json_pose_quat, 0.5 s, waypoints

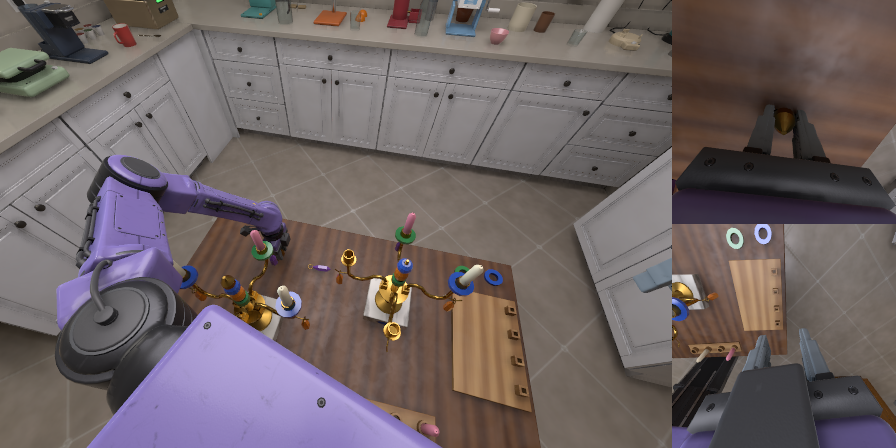R 520 -360 407, 0 0 -100, 39 -92 0, 41. L 413 421 15, 0 0 -100, 96 28 0, 27. Base. Head 29 54. Camera 114 35 810, 51 28 -81, 48 -88 0
{"right": {"position": [0.520, -0.360, 0.407], "rotation": [0.000, -0.980, -0.200, -0.001], "gripper": 0.041}, "left": {"position": [0.413, 0.421, 0.015], "rotation": [0.002, 0.600, 0.800, -0.001], "gripper": 0.027}, "base": [0.000, 0.000, 0.000], "head": [0.498, 0.948]}

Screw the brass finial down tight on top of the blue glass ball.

{"left": {"position": [0.416, 0.418, 0.048], "rotation": [0.000, 0.591, 0.806, 0.000], "gripper": 0.000}, "head": [0.497, 0.948]}
